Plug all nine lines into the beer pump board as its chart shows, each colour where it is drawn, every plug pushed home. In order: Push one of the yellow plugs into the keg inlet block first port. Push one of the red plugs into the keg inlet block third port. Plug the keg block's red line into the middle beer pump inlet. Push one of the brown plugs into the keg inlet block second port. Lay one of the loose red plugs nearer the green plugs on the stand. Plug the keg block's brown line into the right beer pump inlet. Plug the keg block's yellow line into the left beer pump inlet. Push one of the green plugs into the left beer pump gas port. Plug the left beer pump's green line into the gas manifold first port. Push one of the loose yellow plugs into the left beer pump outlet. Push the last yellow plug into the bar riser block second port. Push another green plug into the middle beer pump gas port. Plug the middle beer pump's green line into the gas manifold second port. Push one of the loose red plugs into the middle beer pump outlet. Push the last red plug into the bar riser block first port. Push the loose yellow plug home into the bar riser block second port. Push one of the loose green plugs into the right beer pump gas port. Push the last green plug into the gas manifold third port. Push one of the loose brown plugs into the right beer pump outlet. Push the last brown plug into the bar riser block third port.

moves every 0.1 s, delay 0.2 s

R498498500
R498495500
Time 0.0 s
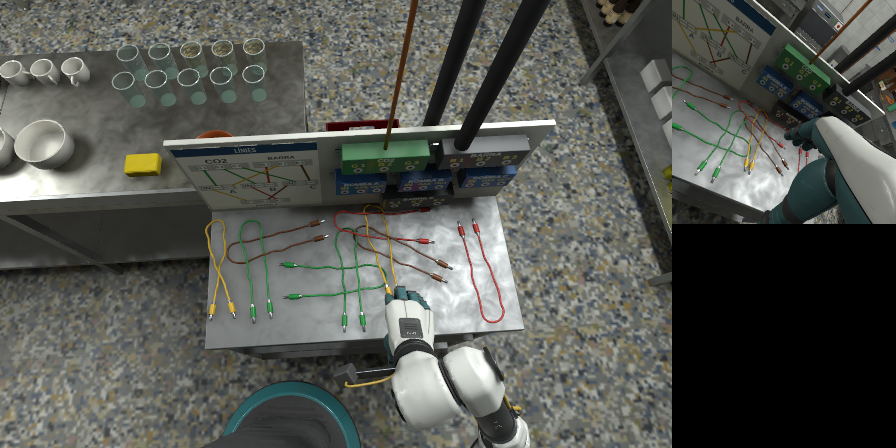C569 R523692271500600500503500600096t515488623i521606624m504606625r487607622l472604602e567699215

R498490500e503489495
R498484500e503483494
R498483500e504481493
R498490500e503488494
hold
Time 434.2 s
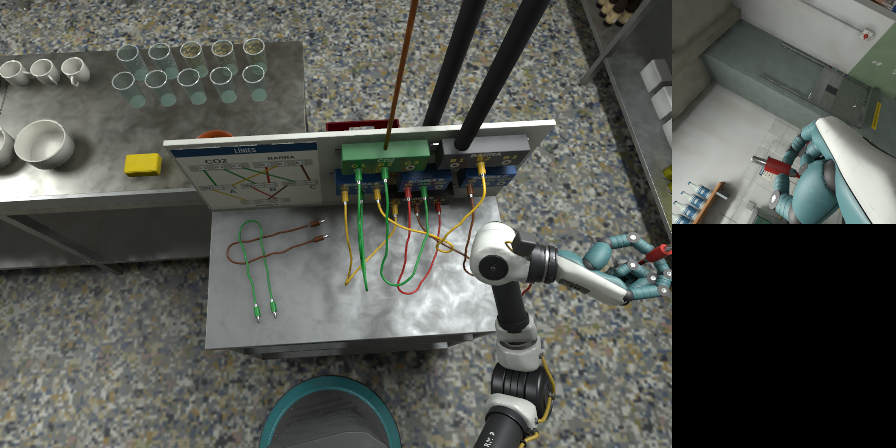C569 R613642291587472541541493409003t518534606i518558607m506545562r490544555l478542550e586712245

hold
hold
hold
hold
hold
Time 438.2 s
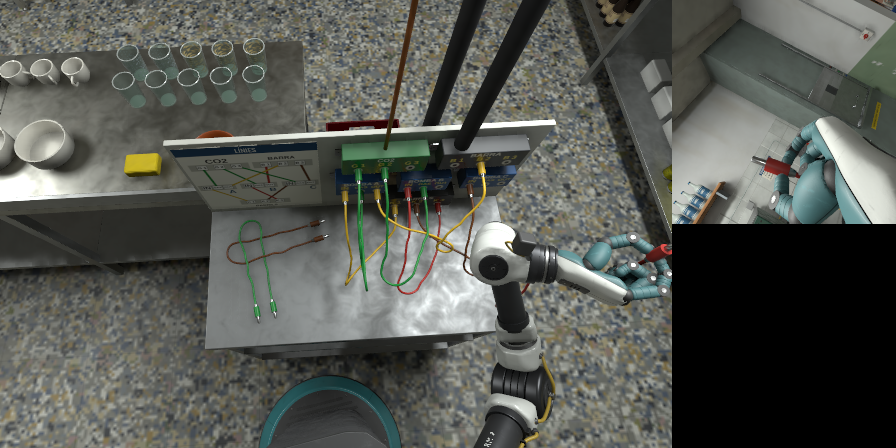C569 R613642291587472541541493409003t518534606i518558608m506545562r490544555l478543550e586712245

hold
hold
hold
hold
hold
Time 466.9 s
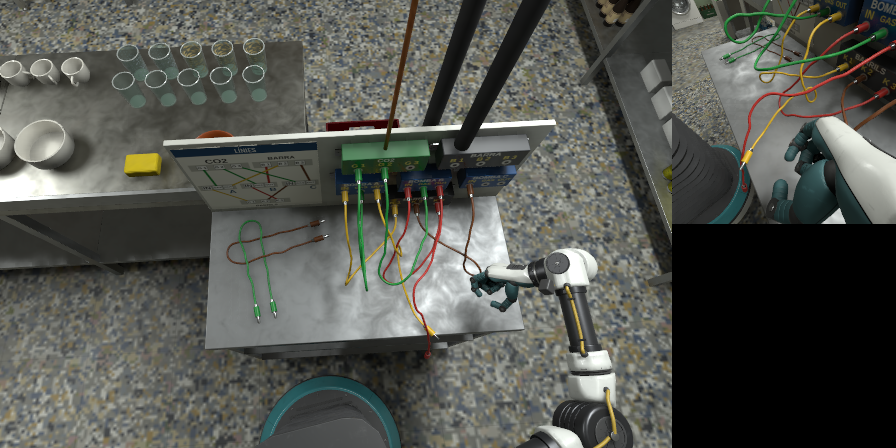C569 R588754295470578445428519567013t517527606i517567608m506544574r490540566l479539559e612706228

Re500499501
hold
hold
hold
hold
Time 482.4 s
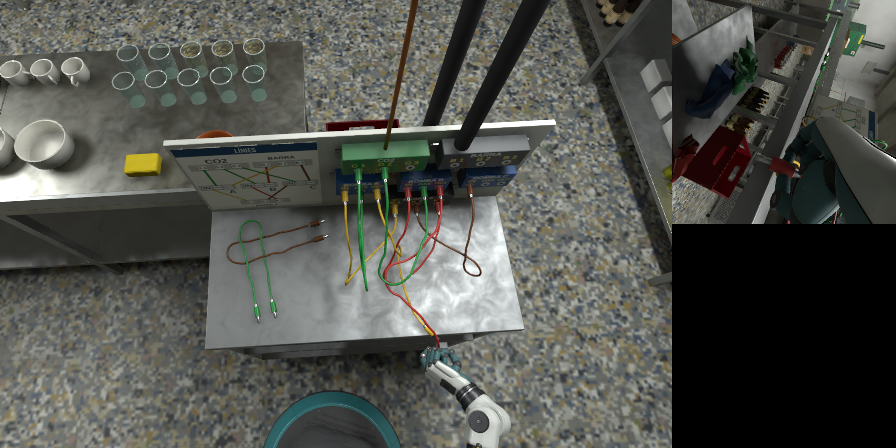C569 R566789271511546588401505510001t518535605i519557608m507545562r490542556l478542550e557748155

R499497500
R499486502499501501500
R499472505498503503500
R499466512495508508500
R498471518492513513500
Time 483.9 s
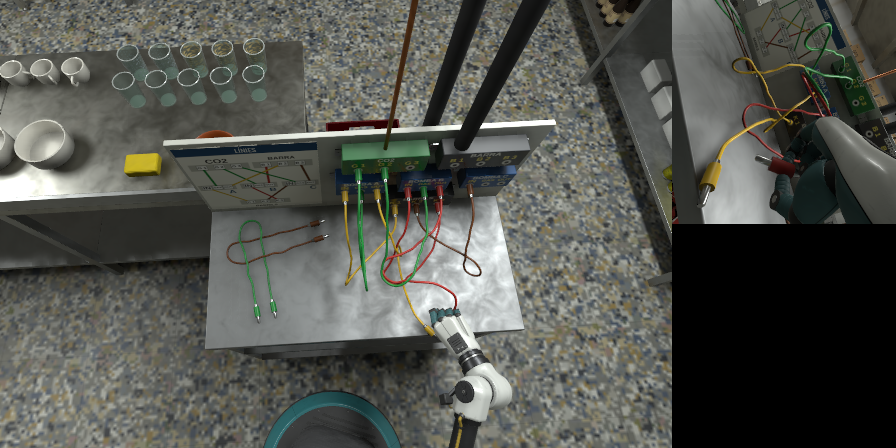C569 R567768292509578562440455566002t518534606i519557608m507545562r490543556l478542550e549748174

R497441511499518523500
R495439498500518522500
R498445485500517520500
R501454479501516518500
R504464479501514515500
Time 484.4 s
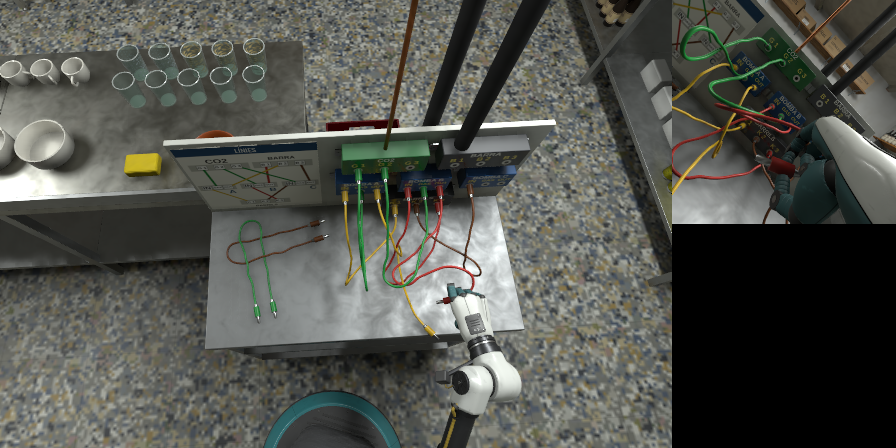C569 R566742295496580559482441579002t518534606i519557608m507545562r490543556l478542550e544747181

R505471482501511512500
R503482489501507507500
R501492495
hold
hold
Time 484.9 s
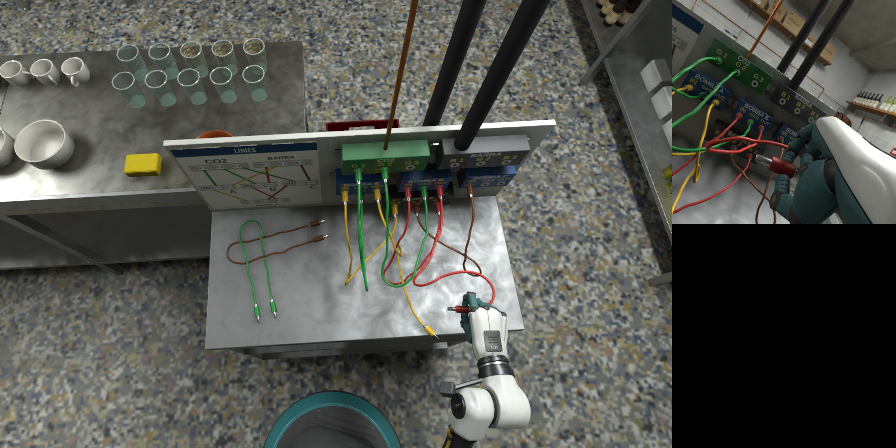C569 R568730288492578562505439579002t518534606i519557608m507545562r490543556l478542550e542748178

hold
hold
hold
hold
hold
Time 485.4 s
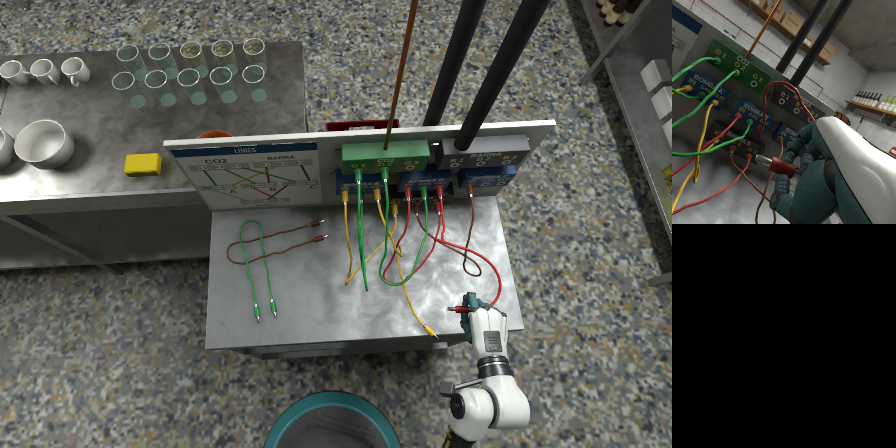C569 R569730288492578562505438579002t518534606i519557608m507545562r490543556l478542550e542748178

B500501503
B502505512
B504510526
B506515541
B508520554
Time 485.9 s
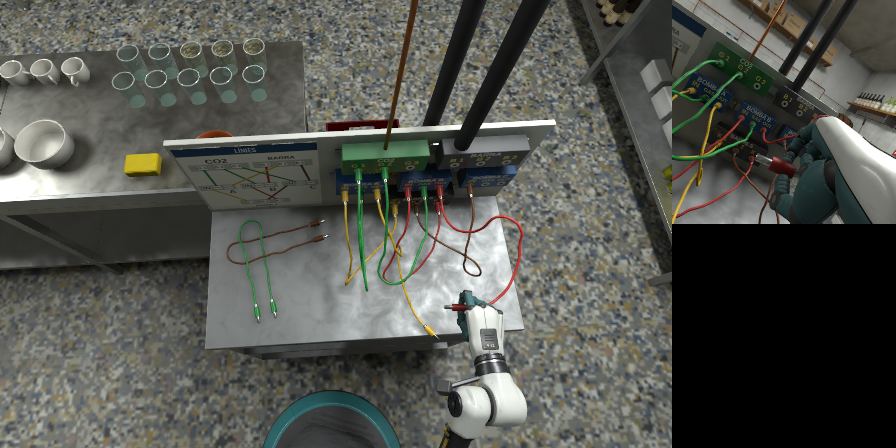C569 R563730291489578562502438579002t518534606i519556608m507545562r490543556l478542550e540748181

B510525564
B510528572
B510528574
B510528574
B510527570
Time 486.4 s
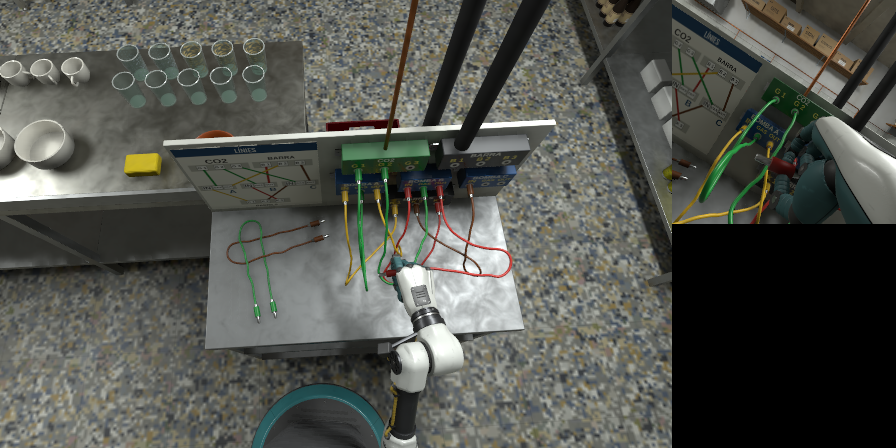C569 R520730313476578557483439577002t518534606i519556607m507545562r490543556l478542550e524748200

Rt503523486i505478485 B509524564
B508521555
B506516542
B504510528
B502504513
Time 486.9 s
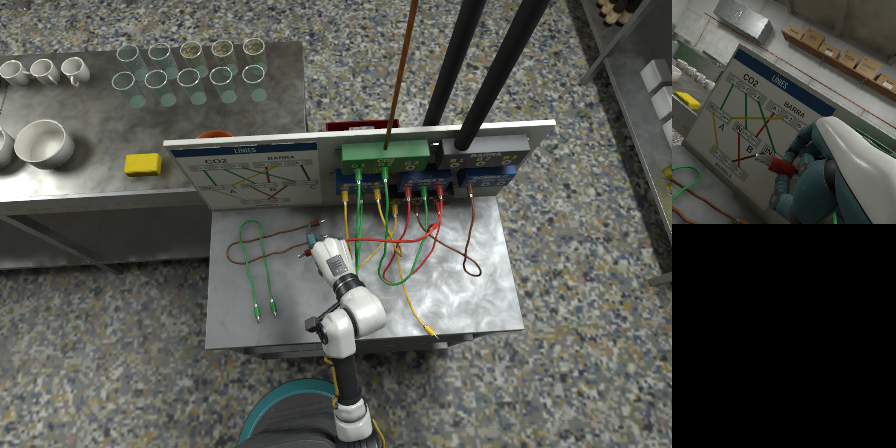C569 R478731322464578551467439572002t518534606i519556608m507545562r490543556l478542550e507748213

hold
hold
B500500500
hold
hold
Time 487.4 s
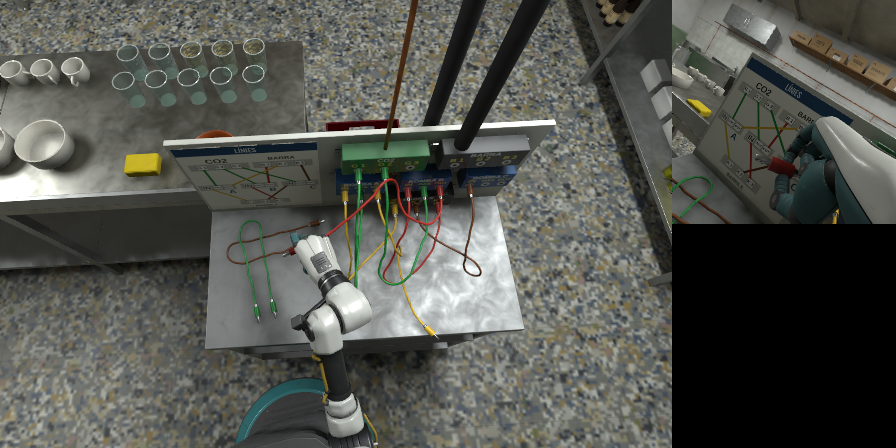C569 R475730322463578550466438571002t518534606i519556608m507545562r490543556l478542550e505748214

hold
hold
hold
hold
hold
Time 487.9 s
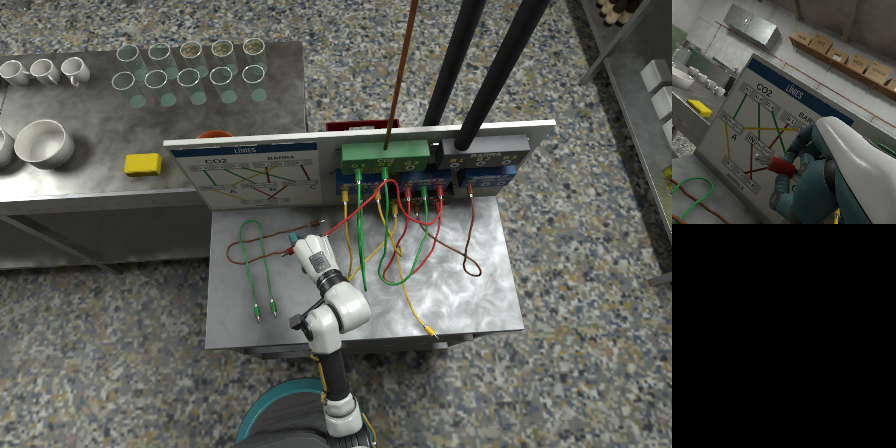C569 R474730322463578550466438571002t518534606i519557608m507545562r490543556l478542550e505748214

hold
hold
hold
R513490500498501502500
R529482501495503505500
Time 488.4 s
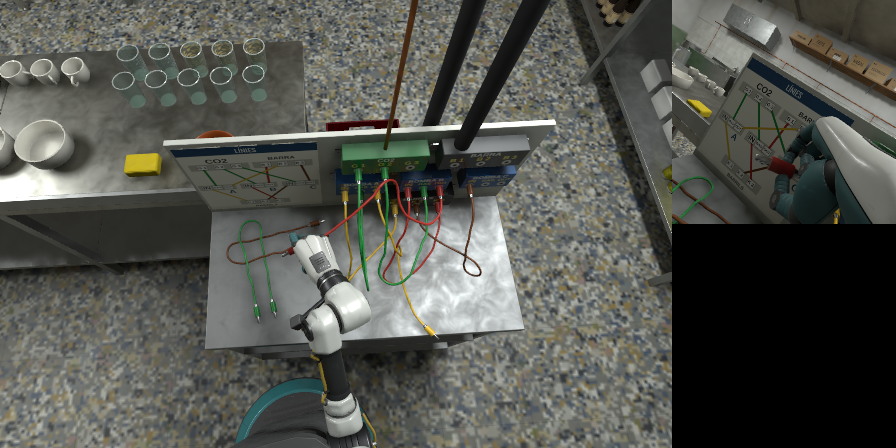C569 R474730322463578550465438571002t518534606i519557608m507545562r490543556l478542550e505748214

R544473502492505506500
R551472502489506506500
R556472502486510505500
R559475502484514503500
R561479504483519501500
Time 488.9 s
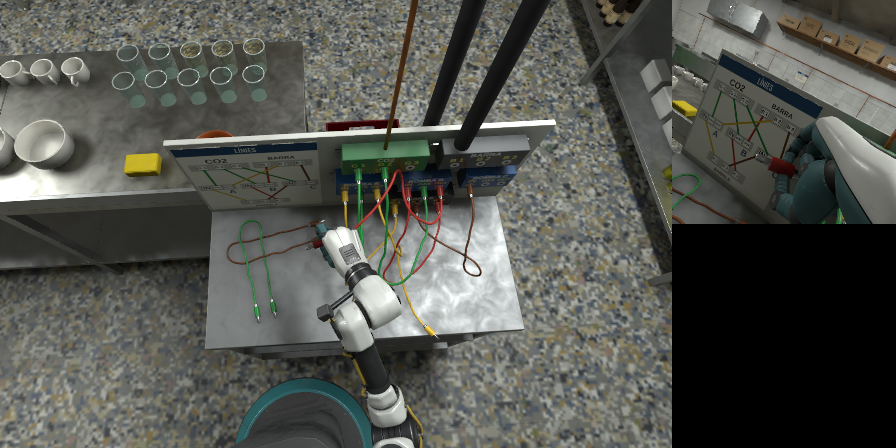C569 R494720323460582542477447582002t518534606i519556608m507545562r490543556l478542550e538741222

R564484507483522500500
R565489511485526500500
R565493512487528500500
R561496513489529502500
R556498512490528505500
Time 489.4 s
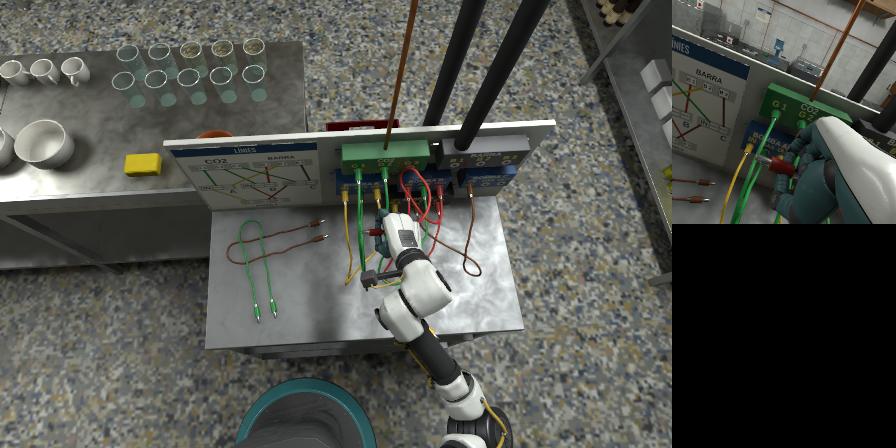C569 R527714327472591531513471595002t518534606i519556608m507545562r490543556l478542550e569717225

R550502511490528509500
R543506510490526511500
R535511510490525514500
R527514510491524516500
R523511514492526514500
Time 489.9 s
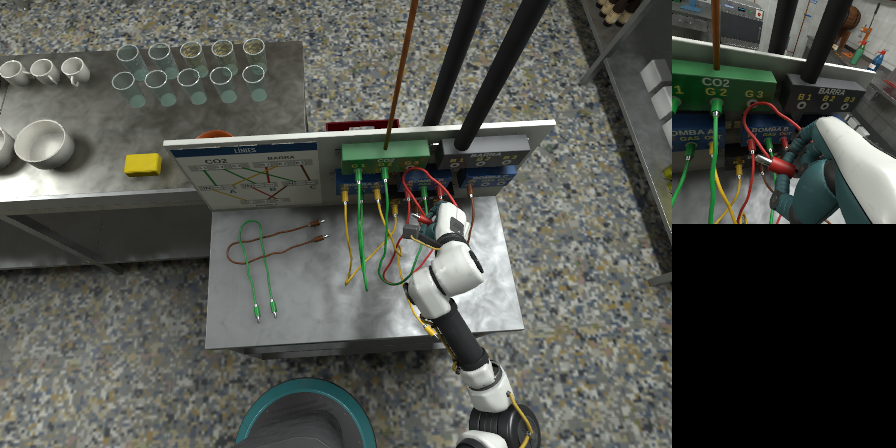C569 R551716332471592528556493583002t518534606i518557608m507545562r490543556l478542550e573710229

R522505520493527511500
R520498522494528507500
R520494522495529506500
R518494519496529506500
R516495517497528506500
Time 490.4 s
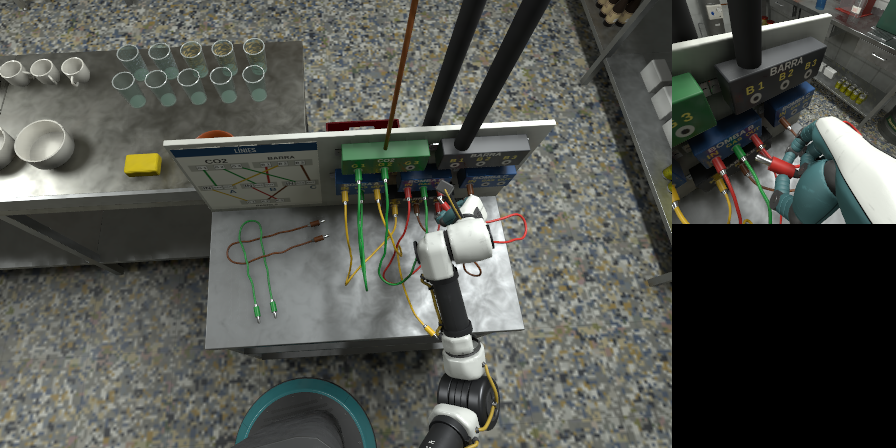C569 R562719342467589532586514549002t518534606i518557608m507545562r490543556l478542550e556716244

R512499516497525505500
R508501518498523505500
R502503520498517504500
R496504522498511502500
R494503516499505500500
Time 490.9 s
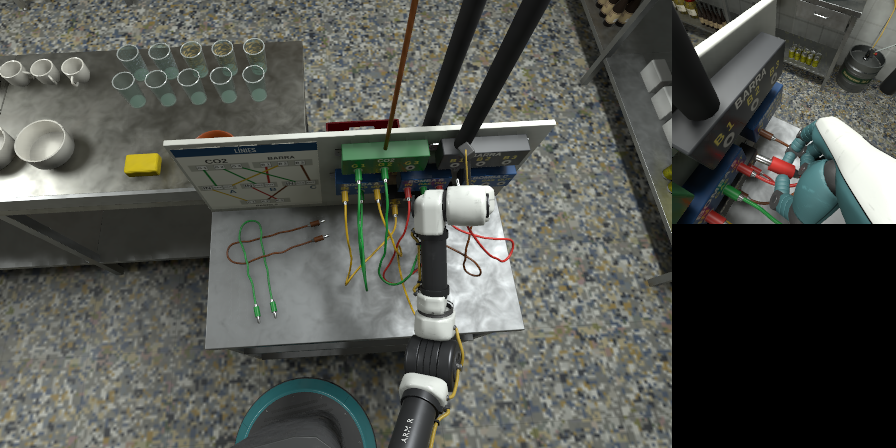C569 R568719351472587540596526511002t517534606i518557608m507545562r490543556l478542550e541710259

hold
R498498500
R500497498
hold
hold
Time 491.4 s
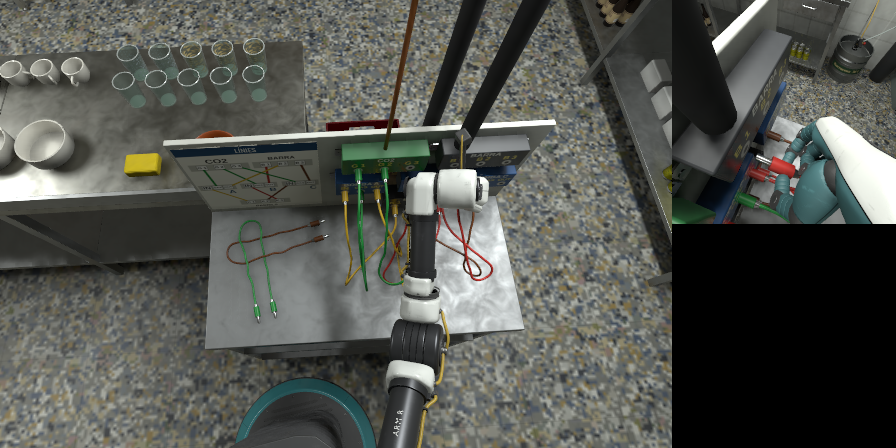C569 R567721356474588540596526506002t517534606i518557608m507545562r490543556l478542550e536707263

hold
hold
hold
hold
hold
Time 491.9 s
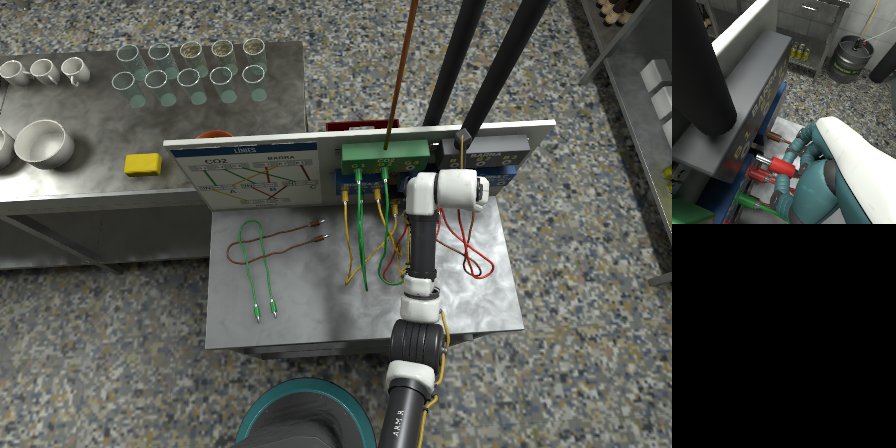C569 R567721356474588540596526506002t517534606i518557608m507545562r490543556l478542550e536707263

hold
hold
hold
hold
hold
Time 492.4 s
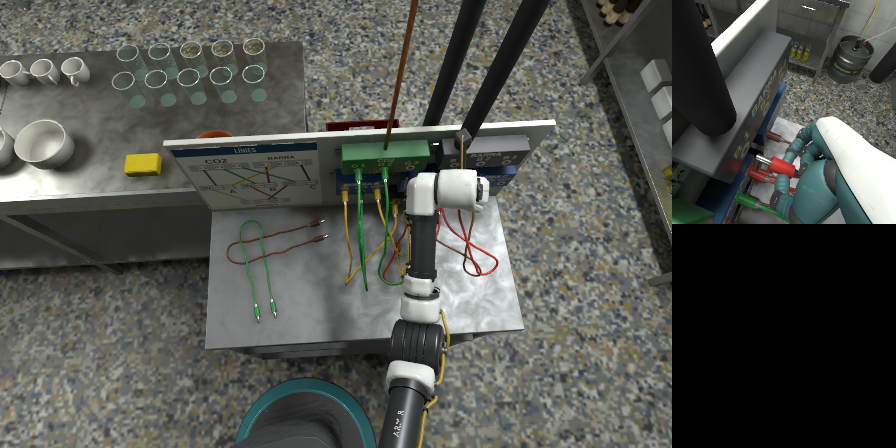C569 R567721356474588540596526506002t517534606i518557608m507545562r490543556l478542550e536707263

hold
hold
hold
hold
hold
hold
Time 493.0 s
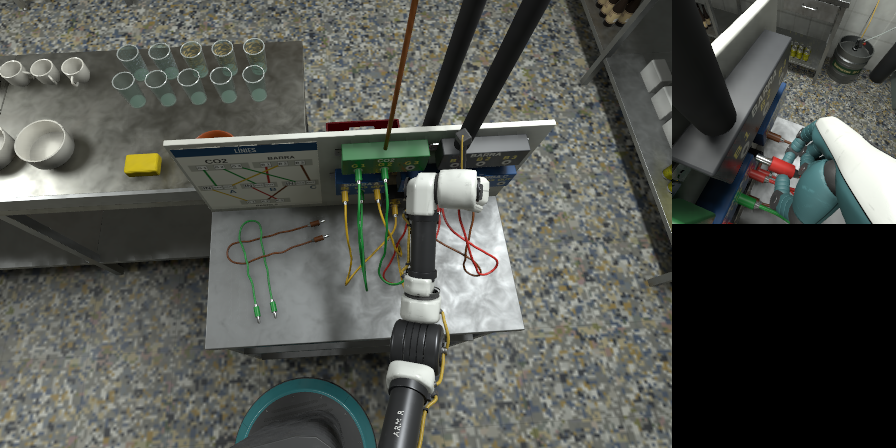C569 R567721356474588540596526506002t517534606i518557608m507545562r490543556l478542550e536707263

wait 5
R500501505496503500500
R500503510493506500500
R498502510494505500500
R497500504
R499498500500501499500
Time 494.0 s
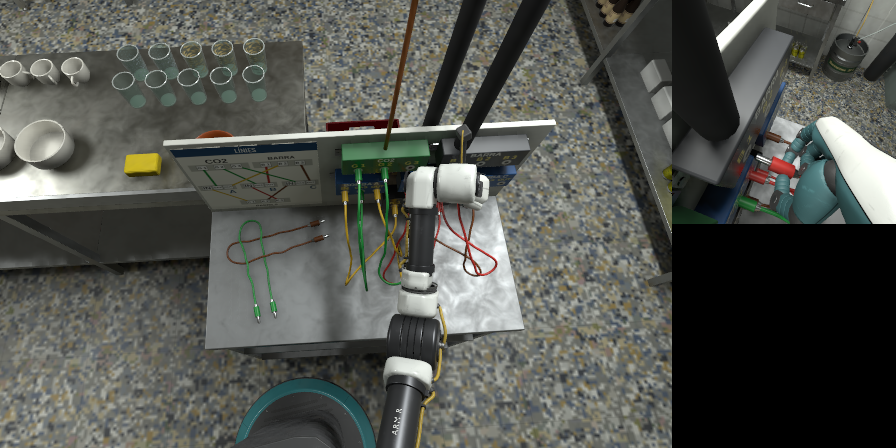C569 R567722359475590536596527500002t517534606i518557608m507545562r490543556l478542550e531700268

R500497500
R499497502
R498497503
R498497502
hold
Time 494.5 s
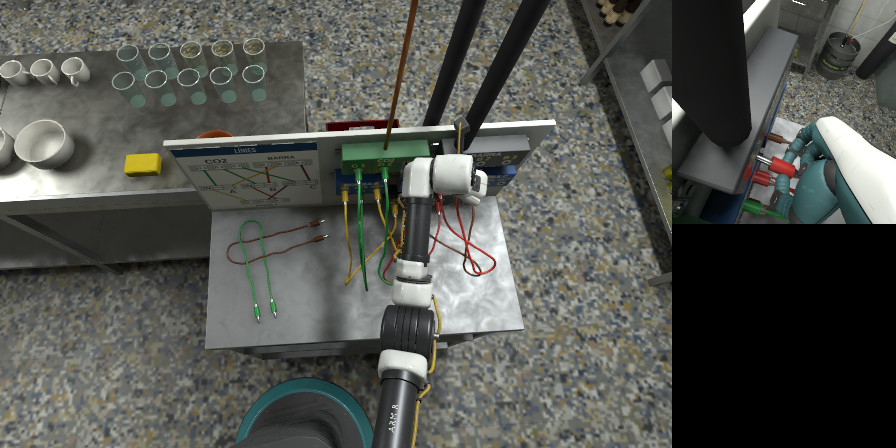C569 R567722360476590536597526499002t517534606i518557608m507545562r490543556l478542550e530698270

R499497499
hold
hold
hold
hold
